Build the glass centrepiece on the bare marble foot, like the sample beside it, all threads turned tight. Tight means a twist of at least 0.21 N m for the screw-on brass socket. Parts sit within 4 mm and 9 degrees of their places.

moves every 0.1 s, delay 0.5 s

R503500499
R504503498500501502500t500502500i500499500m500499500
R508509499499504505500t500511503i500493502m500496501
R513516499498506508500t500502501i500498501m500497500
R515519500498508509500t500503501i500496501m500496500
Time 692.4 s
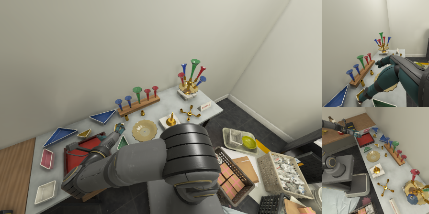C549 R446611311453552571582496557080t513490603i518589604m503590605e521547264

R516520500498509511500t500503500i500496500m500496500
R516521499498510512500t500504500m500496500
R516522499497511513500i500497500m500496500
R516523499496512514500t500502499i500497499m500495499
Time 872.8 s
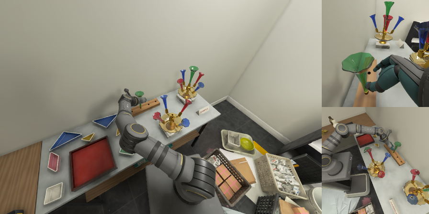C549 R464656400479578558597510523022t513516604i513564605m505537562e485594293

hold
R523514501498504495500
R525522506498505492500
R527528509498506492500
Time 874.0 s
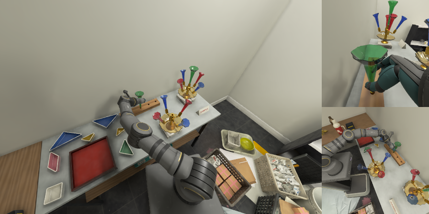C549 R462664405483579558597504522022t513516604i513564605m505537562e488605301

Rt500504500i500495500
Ri500495500
Rt500503500i500495500
Rt500504500i500495500
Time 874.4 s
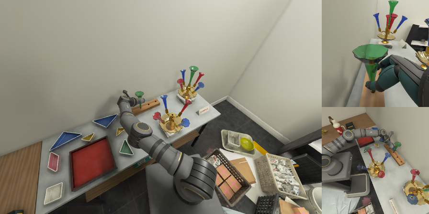C549 R461663405483579559597504522019t513518604i513561605m505537562e488605302

Ri500495500
Rt500504500i500494500
Rt500502499i500496498
Rt500506498i501493497m500500498
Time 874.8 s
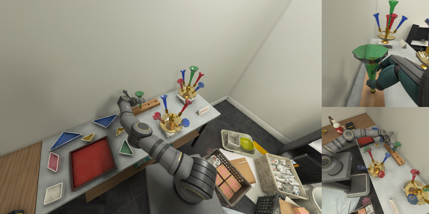C549 R461663405483579559597505522011t513523604i513555606m505537562e488605302

Rt501509497i502491496m500500497
hold
Rt501510498m500500497
Rt501509498
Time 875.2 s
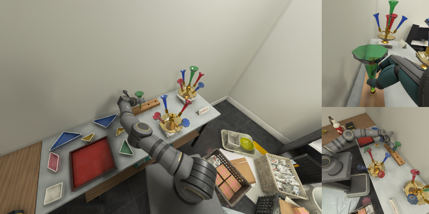C549 R461663405483579559597505522007t513524605i513552606m505537562e488605302

Rm500500497
hold
hold
Rm500500498
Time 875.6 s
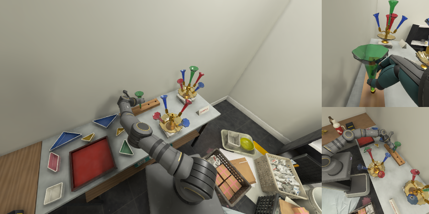C549 R461664405483579559597505522006t513525604i514550605m505537560e488605301

hold
hold
Rm500500498
R539507493
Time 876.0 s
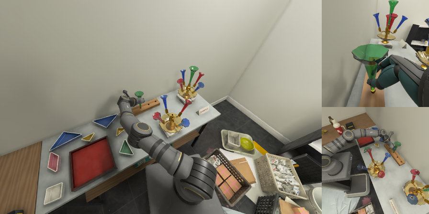C549 R461663405483579559597505522006t513525604i514551605m505537557e488605301

R539498494
R540488495497507496500
R541479493497509496500
R544474490498512496500
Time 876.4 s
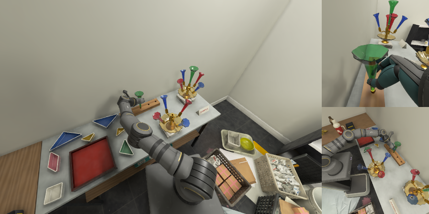C549 R461663405483579559597505522006t513525604i514551605m505537555e488605301

R548472481499516497500
R551470473499518497500
R554470464499519497500
R557469460500520497500
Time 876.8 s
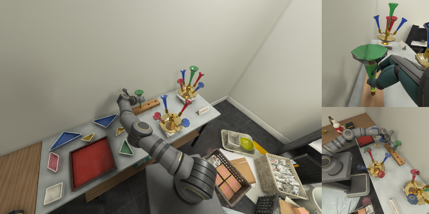C549 R461659406483579558597504522006t513525604i514551605m505537554e488603301

R558470458500521497500
R557470458500521497500
R554470459501520497500
R552470459501519497500
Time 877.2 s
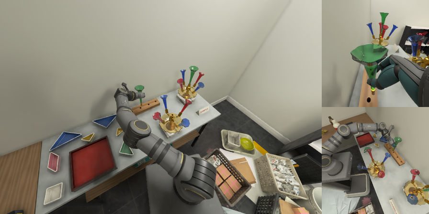C549 R465645402488578561599505513006t513525604i514551605m505537554e487595297

R550469461502518498500
R550469461502518498500
R551469463502518497500
R550469464502518497500e498500489
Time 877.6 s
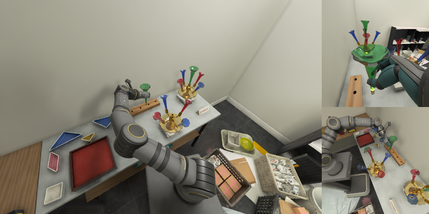C549 R478632390501577564600504494006t513525604i514551605m505537553e486583286

R549468466502518497500e497502491
R548469467503517497500
R546474470503516497500
R541480474503515497500
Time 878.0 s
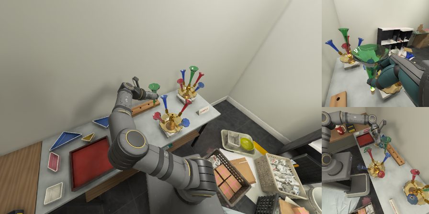C549 R494621377515576564596503474006t513525604i514551605m505537553e488574276

R532490481502514498500
R523499488502511498500
R514504493501508498500
Rt502510497i500492498m500501499
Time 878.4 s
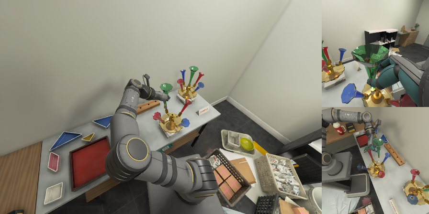C549 R511612365530574560589501455006t513525604i514551605m505537553e491569269

hold
R503499498501500500500
hold
hold
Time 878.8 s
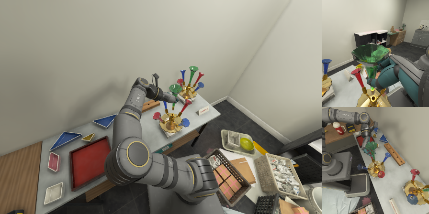C549 R521609359541572557581500441006t513525604i514551605m505537553e491568266

Rt501508498
hold
hold
R502505500499500499500
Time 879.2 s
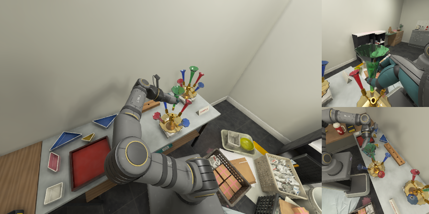C549 R522610359543571556580499440006t514526604i513552606m505538553e491569267

R501512500498500498500
R500516500497500497500
R500517499497500497500
R501516499
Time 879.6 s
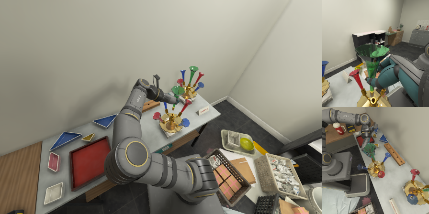C549 R522610359543571556580500440006t514526604i513551606m505538553e491569267

R502517499
R503517499t500508498i502491497
R503516499
R503510499
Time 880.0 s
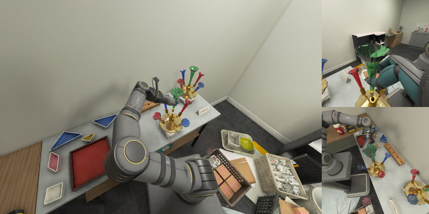C549 R522614359545572554580496440006t514526604i513551606m505538553e489570268

hold
hold
R502499499
hold
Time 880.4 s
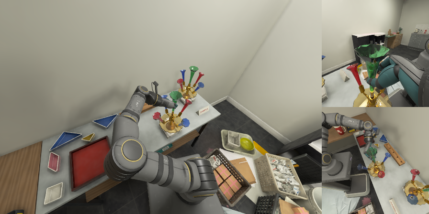C549 R522620359546572553579494440006t514526604i513551605m505538553e488573269

R502500499
R503503499
R503507499500499500500
R503509499
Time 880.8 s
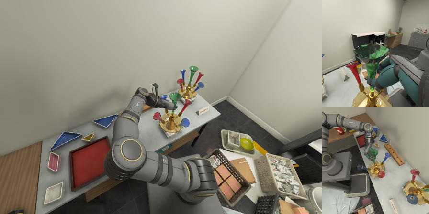C549 R522622359546572553579494440006t513525604i514551605m505538553e487574270

R502509499t500507498i501493498
R502507499t500502499i500498499
R502505499t500499500i500501500
Rt500499500i500501500
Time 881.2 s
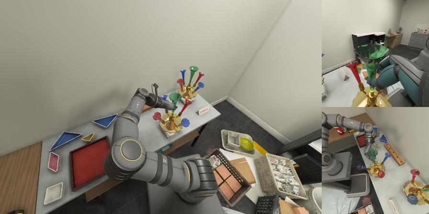C549 R522623359545572553580494440006t513525604i514551605m505538553e487574270

Rt500498500i500502500
Rt500498500i500502500
Rt500497500i500503500
Rt500498500i500504500m500499502
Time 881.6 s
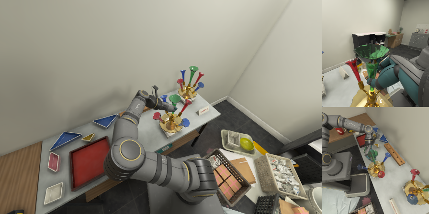C549 R521626359545572553580494440007t513525604i514552605m505538553e486576270

Rt500499500m500500505
Ri499502500m500500505
R502499499t500498500i499503500m500500505
R500495496t500497500i500503500
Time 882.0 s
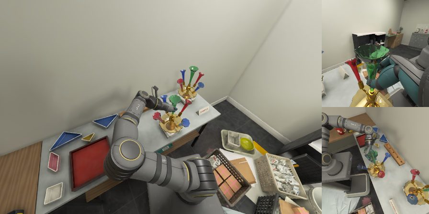C549 R521627359545572553580494440011t513523604i514554605m505538553e486576270

R496490493i500502500
R494485489t500495500i500504500m500500502
R491482486
R486475480t500497500m500500502
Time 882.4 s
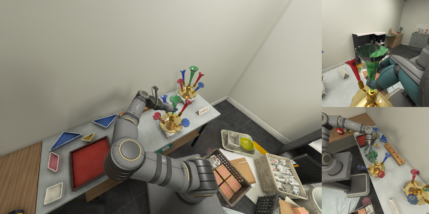C549 R521626359545572553580494440014t513521604i513558605m505538557e486576270

R479469474m500499502
R474464467
R473463464
R477467468
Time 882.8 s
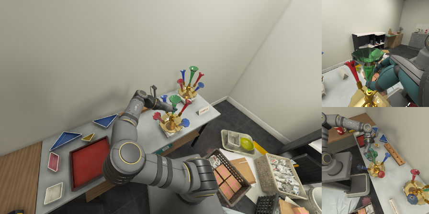C549 R519623356545572553580494440019t513517604i513562606m505537560e487575268

R483474475
R492484485501501500500
R498492493
hold
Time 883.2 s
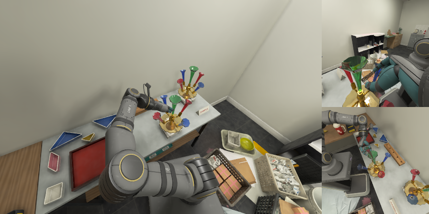C549 R511613347545572553580494441022t513515604i513563606m505536562e489571259

hold
hold
R503498498
hold
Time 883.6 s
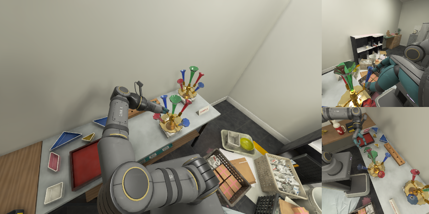C549 R505605340545572553580494440022t513515604i513563606m505536562e493568252

hold
hold
hold
hold
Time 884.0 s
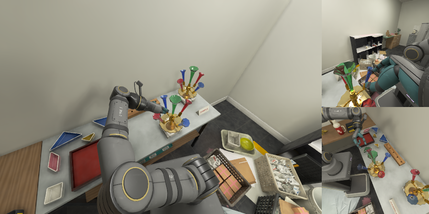C549 R505605339545572553580494440022t513515604i513563606m505536562e493568252

hold
hold
hold
hold
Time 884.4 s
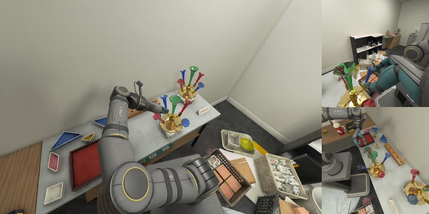C549 R505605339545572553580494440022t513515604i513563606m505536562e493568252

hold
hold
hold
hold
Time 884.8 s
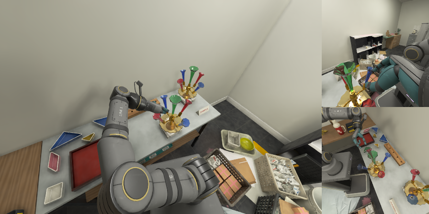C549 R505605339545572553580494440022t513515604i513563606m505536562e493568252

hold
hold
hold
hold
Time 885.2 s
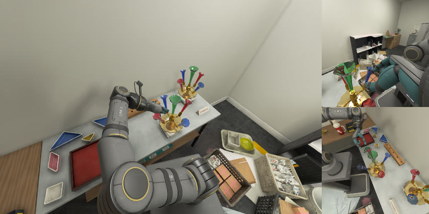C549 R505605339545572553580494440022t513515604i513563606m505536562e493568252

hold
hold
hold
hold
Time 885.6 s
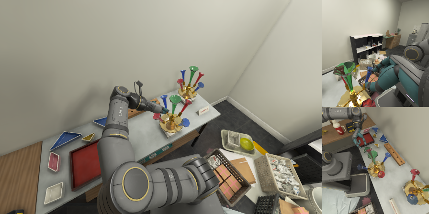C549 R505605339545572553580494440022t513515604i513563606m505536562e493568252

done
